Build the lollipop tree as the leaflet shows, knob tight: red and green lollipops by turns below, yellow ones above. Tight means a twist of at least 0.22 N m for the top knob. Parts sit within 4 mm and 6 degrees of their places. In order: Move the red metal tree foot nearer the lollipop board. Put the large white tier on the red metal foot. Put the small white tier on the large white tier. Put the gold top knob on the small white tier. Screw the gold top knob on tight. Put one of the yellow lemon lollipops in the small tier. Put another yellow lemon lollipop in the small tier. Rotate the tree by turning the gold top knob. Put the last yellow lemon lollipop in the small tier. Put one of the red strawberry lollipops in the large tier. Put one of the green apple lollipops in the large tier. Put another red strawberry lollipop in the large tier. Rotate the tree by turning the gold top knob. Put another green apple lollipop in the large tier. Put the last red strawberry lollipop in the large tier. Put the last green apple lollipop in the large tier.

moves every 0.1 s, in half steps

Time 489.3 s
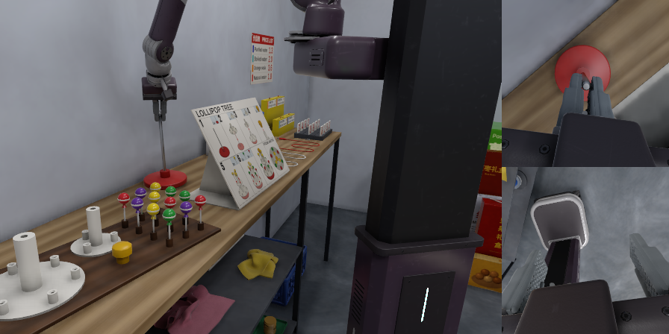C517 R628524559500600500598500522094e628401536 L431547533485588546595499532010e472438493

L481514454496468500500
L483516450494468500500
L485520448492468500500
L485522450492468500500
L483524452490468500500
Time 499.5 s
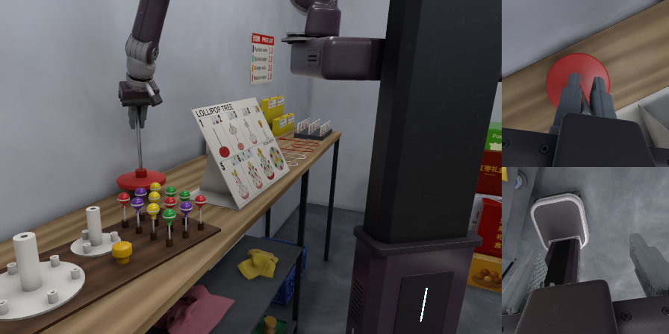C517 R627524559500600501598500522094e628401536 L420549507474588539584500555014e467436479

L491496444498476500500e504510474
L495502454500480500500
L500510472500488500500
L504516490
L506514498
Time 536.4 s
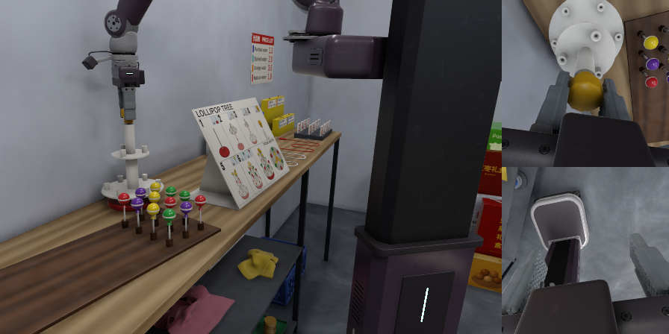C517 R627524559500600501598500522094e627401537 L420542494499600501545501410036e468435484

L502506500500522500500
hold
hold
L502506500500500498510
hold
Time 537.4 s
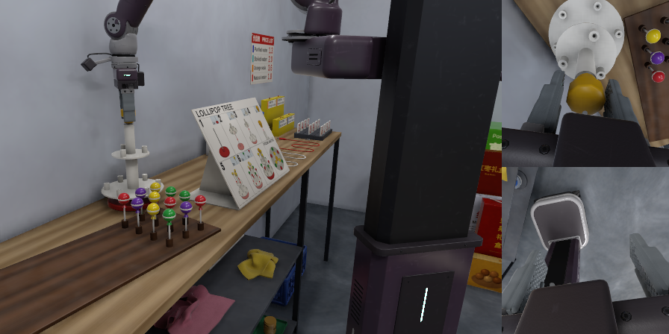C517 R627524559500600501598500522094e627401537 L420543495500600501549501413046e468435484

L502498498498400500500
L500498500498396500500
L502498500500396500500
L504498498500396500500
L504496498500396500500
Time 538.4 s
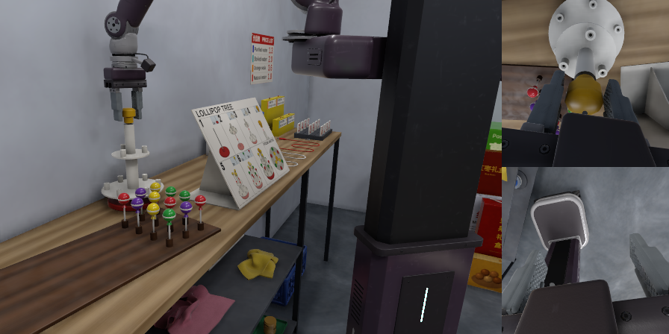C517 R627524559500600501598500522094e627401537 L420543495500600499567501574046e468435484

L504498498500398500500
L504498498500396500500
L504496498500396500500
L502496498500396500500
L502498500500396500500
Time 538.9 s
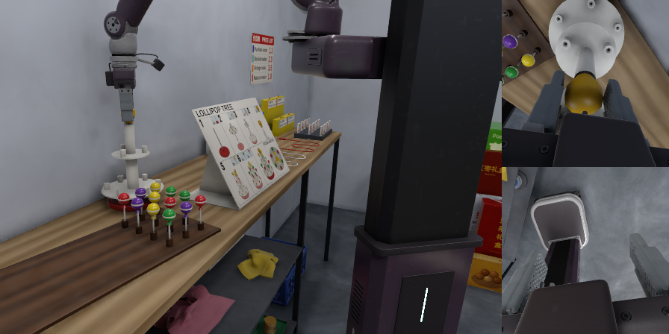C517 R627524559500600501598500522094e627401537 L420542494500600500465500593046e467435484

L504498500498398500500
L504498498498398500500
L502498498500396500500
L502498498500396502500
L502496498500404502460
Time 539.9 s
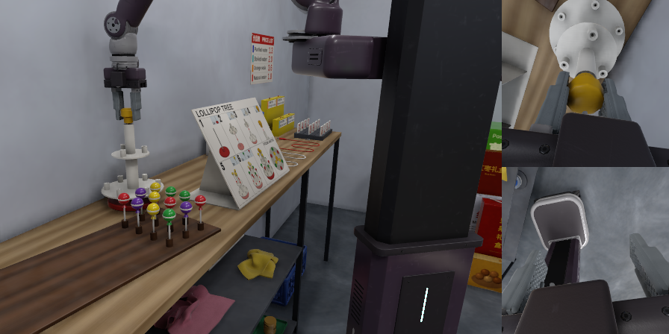C517 R627524559500600501598500522094e627401537 L420543494500600500404500526036e467435484

L498494500502606500500
L498494498500606500500
L498494498500606500500
L498494500502606500500
L498494500502608500500
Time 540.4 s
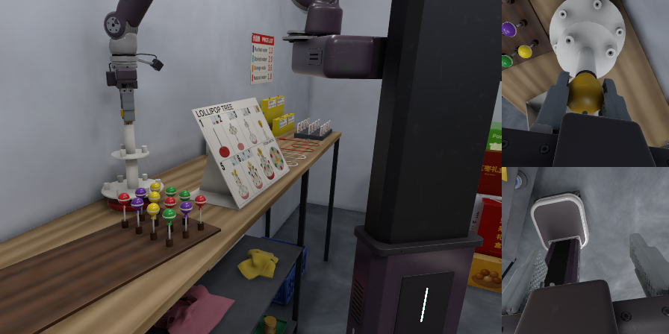C517 R627524559500600501598500522094e627401537 L420543494501600499460501592036e467436484

L498494500502608502500
L498494500502606502500
L498494500502606502500
L498494500502608500500
L498494500502606500500
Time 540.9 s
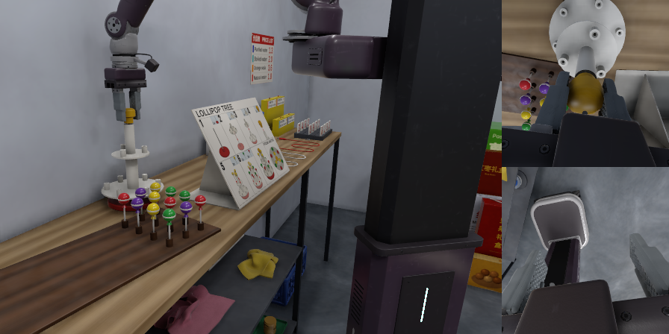C517 R627524559500600501598500522094e627401537 L420543494500600499564501577036e467435484

L498494502504606500500
L498494502504606500500
L500494500502606500500
L500494500502606498500
L500494502502608498500
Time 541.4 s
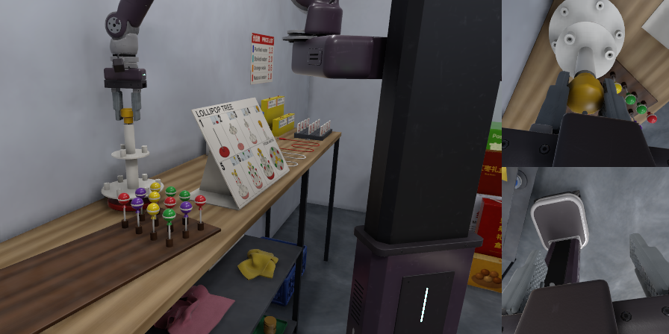C517 R627524559500600501598500522094e627401537 L420543494499600499600501498036e467435484

L500494500502606498500
L502494500502606498500
L502494500500606500500
L500494500500598500500
L500494500500562500500
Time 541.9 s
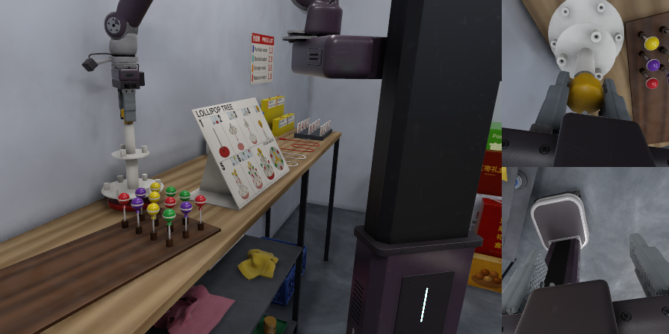C517 R627524559500600501598500522094e627401537 L420543494500600500552501415036e467435484

hold
hold
hold
L500494500500502500510
hold
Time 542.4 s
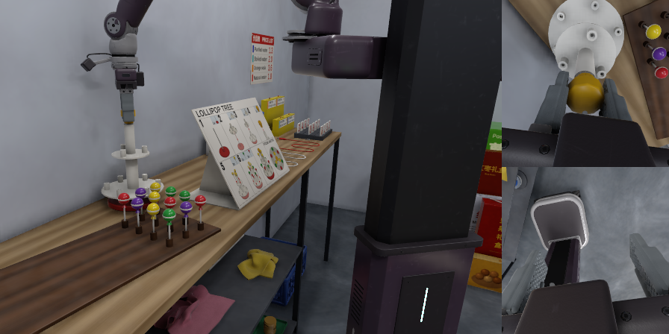C517 R627524559500600501598500522094e627401537 L420543494500600501536501407046e467435484

hold
hold
L504498498500476500500
L504498498498434500500
L504498498498406500500
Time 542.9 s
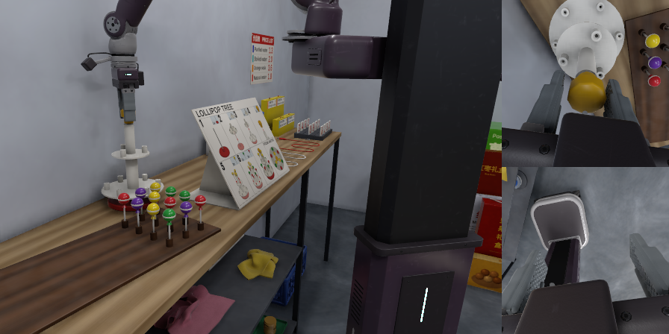C517 R627524559500600501598500522094e627401537 L420542495500600500549500413046e467435484

L502496498500396500500
L502496498500396500500
L502498498500396500500
L504498498500396500500
L504498498498396500500
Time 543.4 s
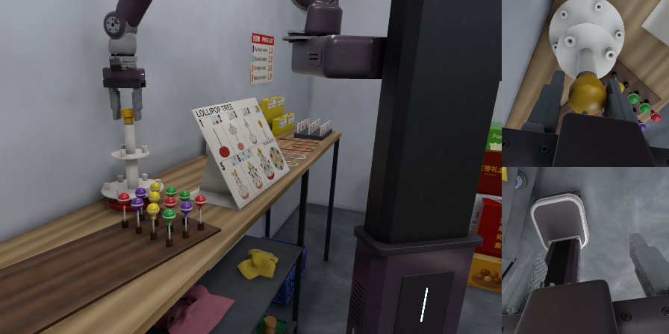C517 R627524559500600501598500522094e627401537 L420542494500600500600500493046e467435484

L504496500498396500500
L502496500500396500500
L502498498500398500500
L504498498500398500500
L504498498500396500500
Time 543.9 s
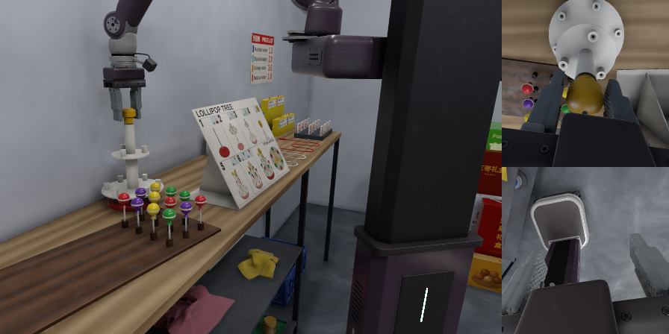C517 R627524559500600501598500522094e627401537 L420542495500600500560500580046e467435484

L504498498500396500500
L504496498500396500500
L504496498498396500500
L502498498498398500500
L502498498500398500500
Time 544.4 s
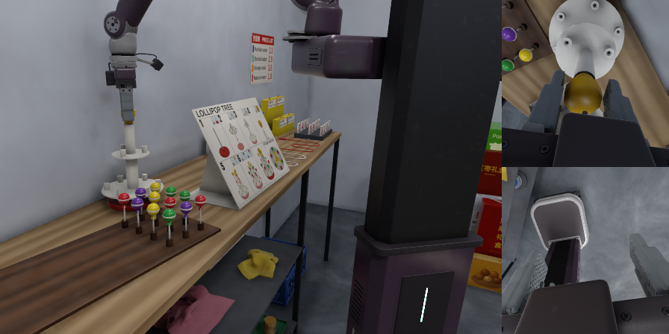C517 R627524559500600501598500522094e627401537 L420542495500600499456501590046e467435484

L502498498500396500500
L504496498500396500500
L504496498500396502500
L502498498500396502500
L504498500500420500500
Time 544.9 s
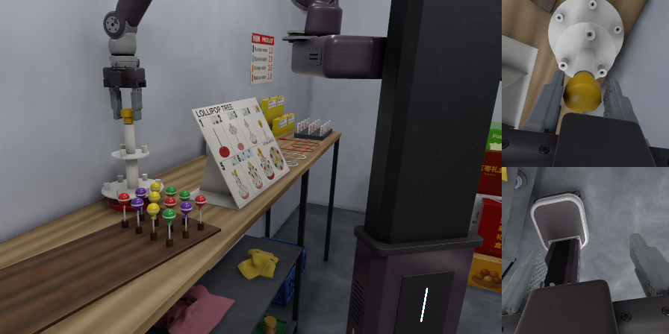C517 R627524559500600501598500522094e627401537 L420542494500600500401500511046e467435484

L502498500500464500500
L502498498500492500500
hold
L504496498500500500460
L504496498500502500460
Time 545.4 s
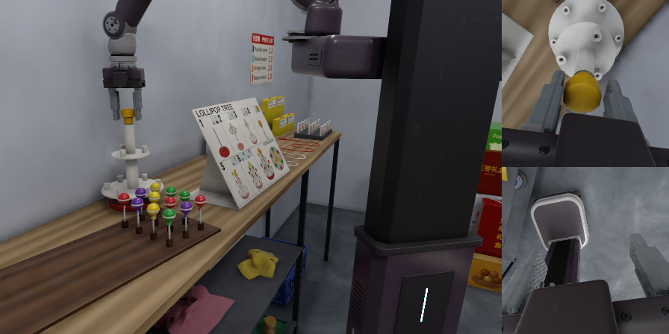C517 R627524559500600501598500522094e627401537 L420542494501600500400501494044e467435484

L504498498500502500460
L500496498500500500490
L498496498500524500490
L500496498500566500490
L500496498502596500500
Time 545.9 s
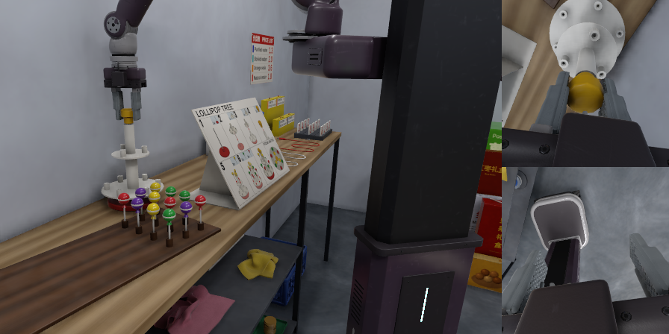C517 R627524559500600501598500522094e627401537 L420542495500600500402500518036e467435484

L498496498502604500500
L498496498500604500500
L498496498500606500500
L498498498502606500500
L498498500502606500500
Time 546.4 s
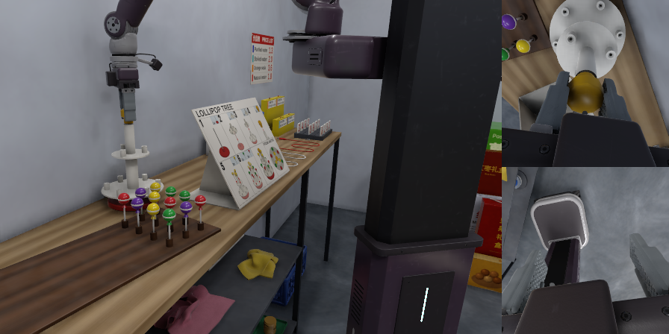C517 R627524559500600501598500522094e627401537 L420543494501600500461501592036e467435484

L498498500502606502500
L498496500502606502500
L496496500502606500500
L496498500502604500500
L498498500504604500500
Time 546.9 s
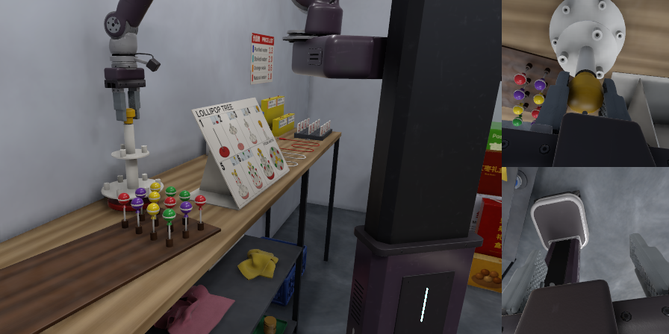C517 R627524559500600501598500522094e627401537 L420543494500600499556501583036e467435484

L500498500504606500500
L498498502504606500500
L498498502504606498500
L498498502502606498500
L500498502502606498500
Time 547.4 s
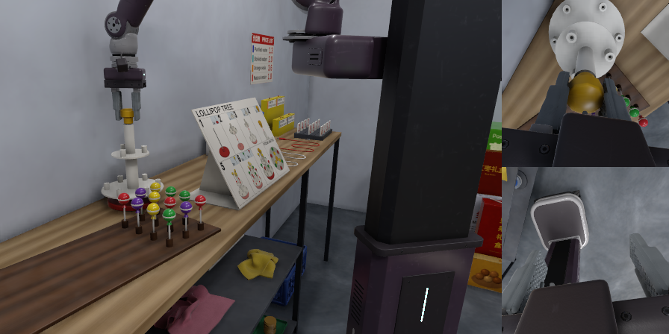C517 R627524559500600501598500522094e627401537 L420543494499600499600501497036e467435484

L500498500502606498500
L500498500502604498500
L502498500502604498500
L500498500500606500500
L500498500500582500500
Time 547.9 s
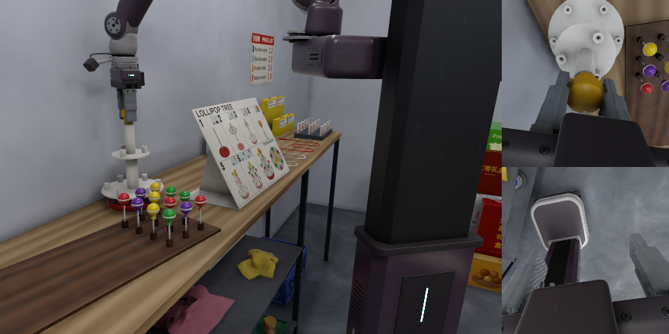C517 R627524559500600501598500522094e627401537 L420543494500600501551501414036e467435484

L500496500500538500500
L500496500500510500500
hold
hold
L500496500500500500510
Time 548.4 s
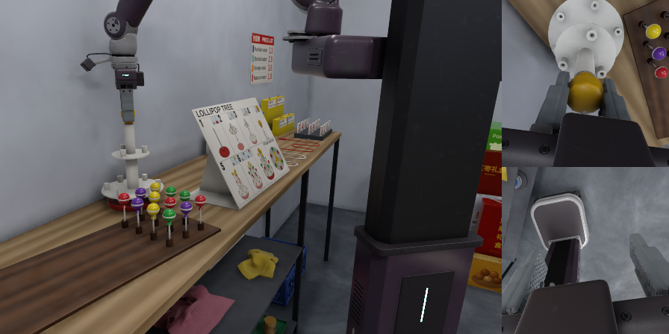C517 R627524559500600501598500522094e627401537 L420543494500600501536501407036e467435484

hold
L502498500
hold
L504498498500476500500
L504496498498434500500
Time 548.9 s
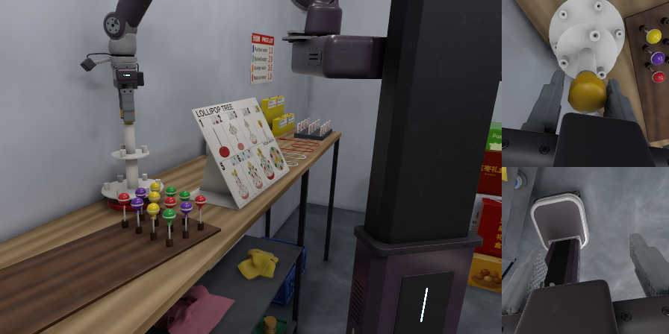C517 R627524559500600501598500522094e627401537 L420543495500600500549500413046e467435484

L504496498498406500500
L502498498500398500500
L502498498500396500500
L502498498500396500500
L502498498498396500500
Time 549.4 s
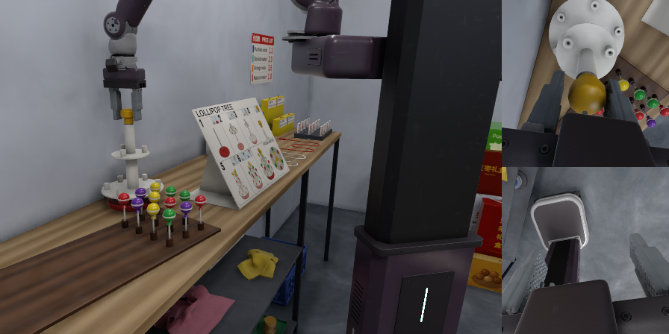C517 R627524559500600501598500522094e627401537 L420543494500600500600500493046e467435484

L504498498498396500500
L504496500500396500500
L504496498500396500500
L502498498500398500500
L502498498500398500500
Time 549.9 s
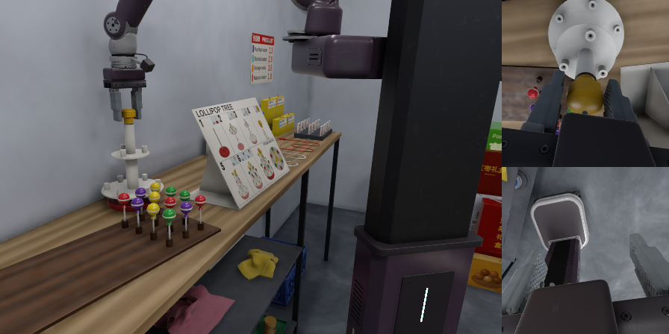C517 R627524559500600501598500522094e627401537 L420543495500600500560500580046e467435484

L504498498498396500500
L504498498498396500500
L502498498500396500500
L502496498500396500500
L504496498500396500500
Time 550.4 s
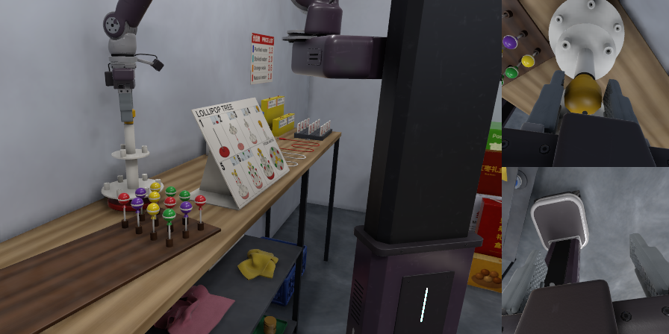C517 R627524559500600501598500522094e627401537 L420543494500600500465501594046e467436484

L504496498500396500500
L504498498500398500500
L502498500498398500500
L502498500498396500500
L502496498500396502500
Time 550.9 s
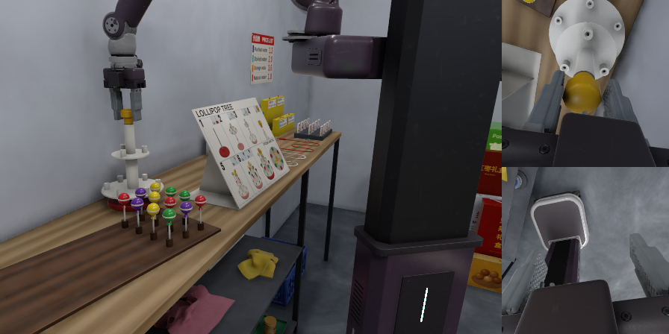C517 R627524559500600501598500522094e627401537 L420543495501600500405501531046e467436484

L502496498500420502500
L504498498500462500500
L504498498
hold
L502496498500502500460
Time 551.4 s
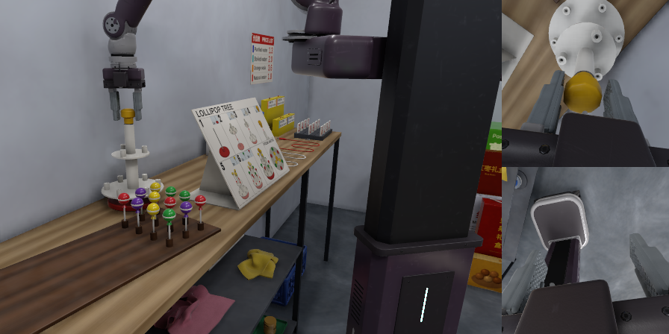C517 R627524559500600501598500522094e627401537 L420543494501600500400501494046e467436484

L502498498500500500460
L502498500500500502462
hold
L498496498500524500500
L500496498500566500500
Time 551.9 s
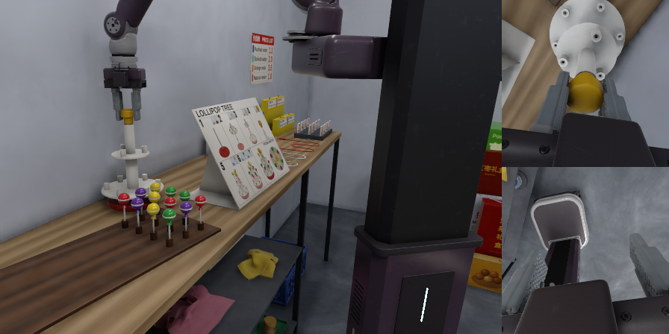C517 R627524559500600501598500522094e627401537 L420543494501600500400501509036e467435484

L500498498502596500500
L498498498502604500500
L498498498502604500500
L498498500502606500500
L498498500502606500500
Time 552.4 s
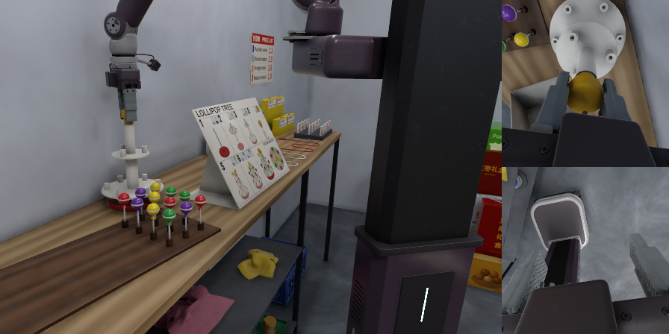C517 R627524559500600501598500522094e627401537 L420543494501600500452501588036e467436484

L498498500502606502500
L498498500502606502500
L498498500502606502500
L498498500502606502500
L498498500504604500500
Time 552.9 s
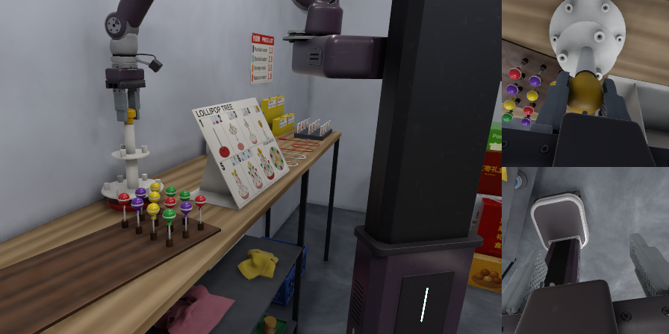C517 R627524559500600501598500522094e627401537 L420543494500600499548501588036e467435484

L498498500504604500500
L498498500504606500500
L498498500504606500500
L498498502502606498500
L500498502502606498500
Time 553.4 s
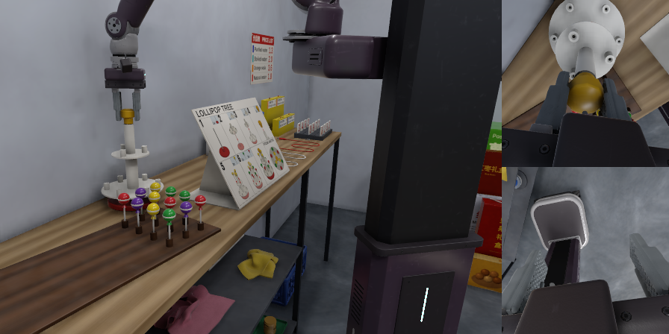C517 R627524559500600501598500522094e627401537 L420543494499600499600501507036e467435484

L500498500502604498500
L500498500502604498500
L500498500502606498500
L500498500500606498500
L500498500500606498500
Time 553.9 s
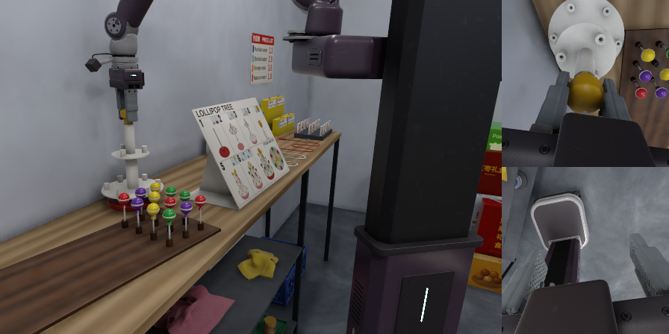C517 R627524559500600501598500522094e627401537 L420543494499600500560501420036e467435484

L500498500500582500500
L500498500500538500500
hold
L500498500500502500500
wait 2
L500498500500500500510
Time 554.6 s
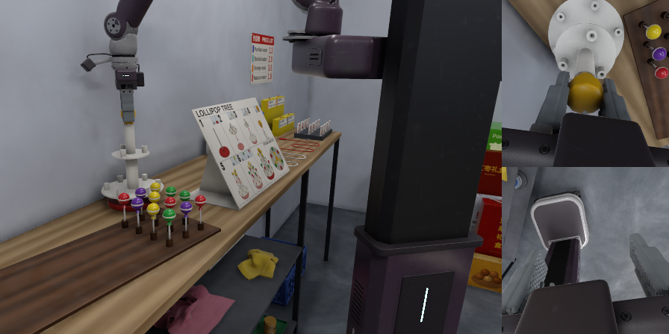C517 R627524559500600501598500522094e627401537 L420543494500600501536501407036e467435484

hold
hold
hold
L504496498500478500500
L504496498498434500500
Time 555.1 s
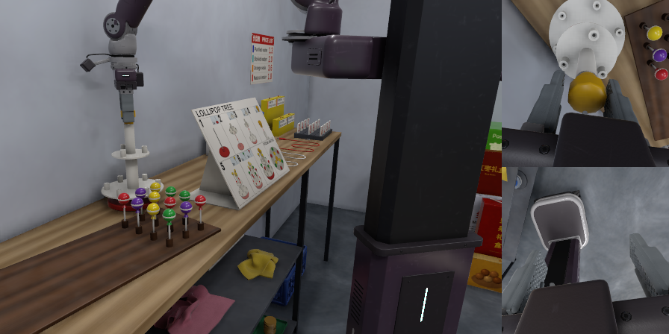C517 R627524559500600501598500522094e627401537 L420543495500600501543501410046e467435484

L502496498498406500500
L502498498500398500500
L502498498500396500500
L504498498498396500500
L504498498498396500500
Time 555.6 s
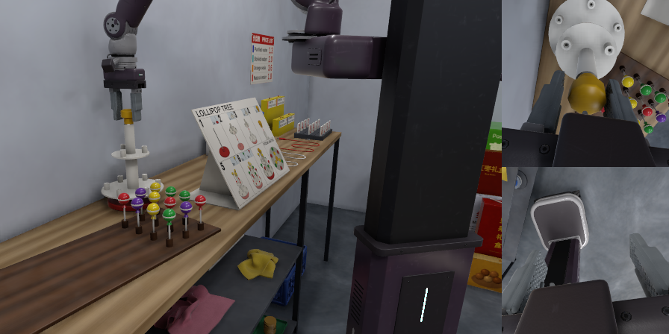C517 R627524559500600501598500522094e627401537 L420543494500600500599500483046e467435484

L504498498500396500500
L502496498500396500500
L502496498500396500500
L502498500500398500500
L504498498498396500500
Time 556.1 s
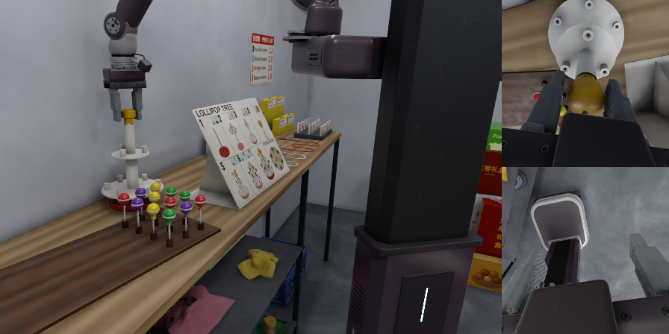C517 R627524559500600501598500522094e627401537 L420543494500600500574500567046e467436484

L504498498498396500500
L502498498500396500500
L502496498500396500500
L504496498500398500500
L504496500500398500500
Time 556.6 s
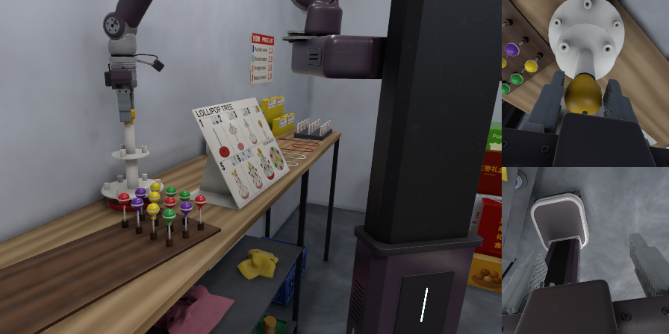C517 R627524559500600501598500522094e627401537 L420543494500600500484500599046e467436484

L504498498498396500500
L502498498498396500500
L502498500500396502500
L502496498500396502500
L504496498500398500500
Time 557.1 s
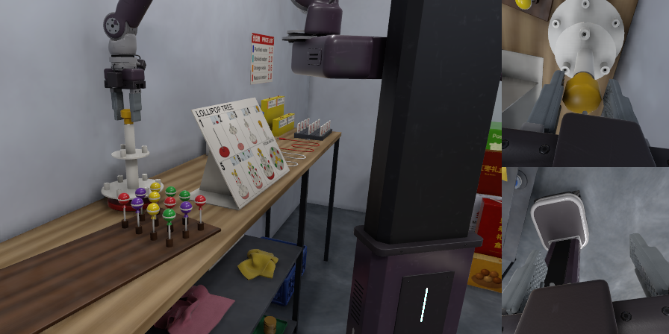C517 R627524559500600501598500522094e627401537 L420543495500600500405500530046e467436484

L504498498500420500500
L502498498500462500500
hold
hold
L504496498500502502460
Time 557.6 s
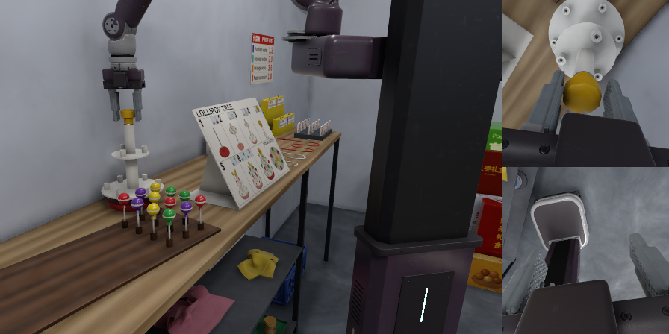C517 R627524559500600501598500522094e627401537 L420543494501600500400501494046e467436484

L504496498500502502460
L502498500500500500463
hold
L500496498500524500500
L500496498500566500500
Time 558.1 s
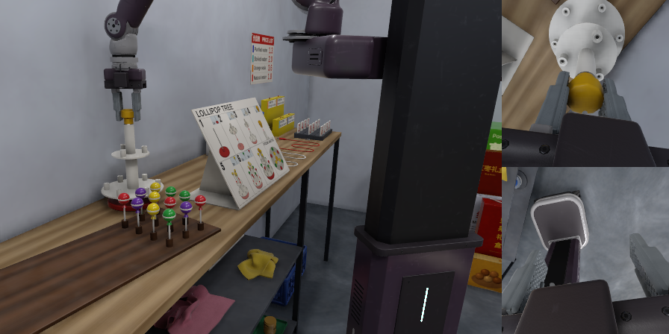C517 R627524559500600501598500522094e627401537 L420543494500600500400500502036e467435484

L500496498500596500500
L500496498500604500500
L498496500502606500500
L498496500502606500500
L498496498500604500500
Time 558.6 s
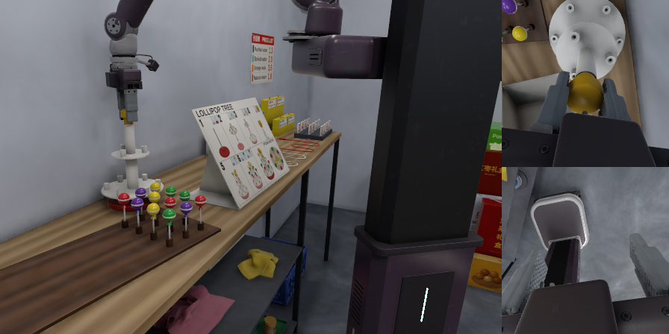C517 R627524559500600501598500522094e627401537 L420543494500600500444500583036e467436484

L498498500500606500500
L498498500502606500500
L498498500502606500500
L498498500502606500500
L498498500502606500500
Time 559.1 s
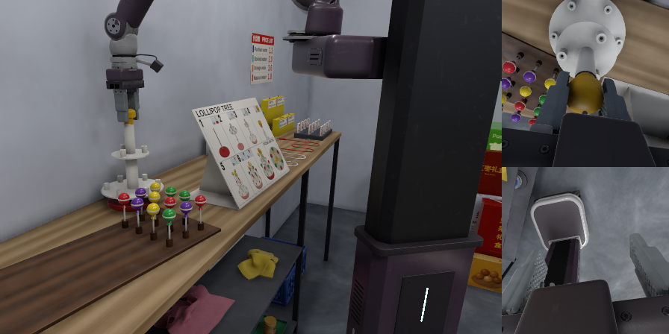C517 R627524559500600501598500522094e627401537 L420543494500600499539501592036e467436484

L498498500502604500500
L498498500504604500500
L498498500504606500500
L498498500502606500500
L500498500502606498500
